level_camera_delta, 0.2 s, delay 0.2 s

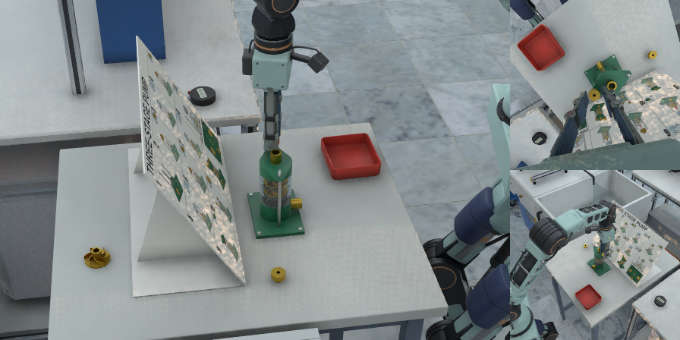R 27 898 1242, 0 100 1, -12 1 -99, 34. Base. Camera 1059, 0 62 78, 100 0 0

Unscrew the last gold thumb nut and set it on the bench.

R500500500500519500496 B500500500
